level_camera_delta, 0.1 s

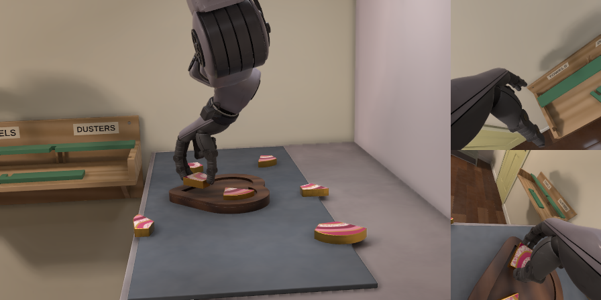R -70 343 1234, 0 100 0, -76 0 64, 50, tips 15 12 125, 23 77 125, 5 77 125, -12 42 57, -28 39 52. L -774 140 1504, 0 100 0, 6 0 -100, 96, tips 15 12 123, 26 -105 124, 5 -106 125, -16 -106 122, -40 -102 103. Camera 404, -1 23 97, 100 4 0

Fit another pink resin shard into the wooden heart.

R500504500500501500486t501507500i500497500m500496499r500499501l500499501 L500500500
